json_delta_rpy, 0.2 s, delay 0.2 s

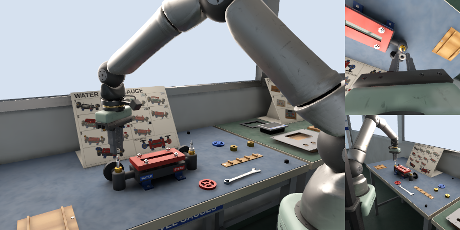R 578 -212 984, 0 0 -100, 37 93 0, 18. Camera 321 472 1262, 12 -96 -24, -99 -12 0

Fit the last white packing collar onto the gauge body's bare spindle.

{"arm": {"position": {"x": -0.1, "y": 0.0, "z": -13.2}, "grip": 0.09}}
